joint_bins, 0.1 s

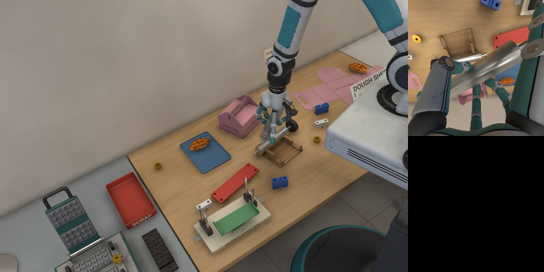R joints -6 33 131 10 9 -23, 459 53 977, 11 4 -99, 94 33 12, 37, tips 0 -27 145, 114 -37 128, 13 22 145, -14 22 145, -110 -36 132. Torso joints 865. Base. Camera -137 824 1846, 58 -44 -69, -69 -71 -13

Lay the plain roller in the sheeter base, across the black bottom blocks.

127 125 128 157 129 83 35 128 128 128 128 128 128 128 128 128 128 128 128 128 128 128 128 128 128 128
